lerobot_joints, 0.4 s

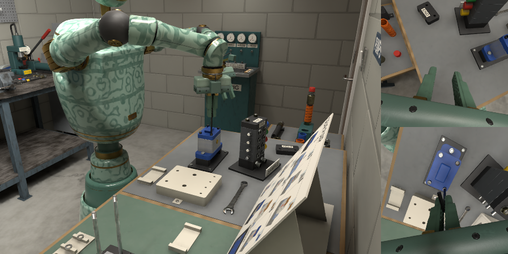R joints 117 17 -119 75 143 -89 127, 554 -109 192, 0 1 -100, 79 62 0, 5. L joints 106 55 -106 119 -127 59 24, 516 173 176, 48 -32 -82, -54 -84 0, 30. Torso joints 351. Base. Camera 908 -1000 506, -41 84 -35, 90 43 0
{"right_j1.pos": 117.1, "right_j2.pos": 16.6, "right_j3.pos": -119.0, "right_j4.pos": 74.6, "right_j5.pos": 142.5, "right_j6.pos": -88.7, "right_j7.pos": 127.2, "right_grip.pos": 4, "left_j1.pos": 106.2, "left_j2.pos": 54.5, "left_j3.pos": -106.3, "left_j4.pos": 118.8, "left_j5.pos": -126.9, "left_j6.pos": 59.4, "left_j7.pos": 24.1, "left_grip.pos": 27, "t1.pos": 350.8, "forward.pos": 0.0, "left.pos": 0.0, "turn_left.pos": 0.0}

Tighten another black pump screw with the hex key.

{"right_j1.pos": 114.1, "right_j2.pos": 18.4, "right_j3.pos": -112.4, "right_j4.pos": 74.4, "right_j5.pos": 139.9, "right_j6.pos": -94.8, "right_j7.pos": 104.5, "right_grip.pos": 0, "left_j1.pos": 106.2, "left_j2.pos": 54.4, "left_j3.pos": -106.3, "left_j4.pos": 118.7, "left_j5.pos": -126.8, "left_j6.pos": 59.4, "left_j7.pos": 24.1, "left_grip.pos": 27, "t1.pos": 350.9, "forward.pos": -0.1, "left.pos": -0.1, "turn_left.pos": 0.0}
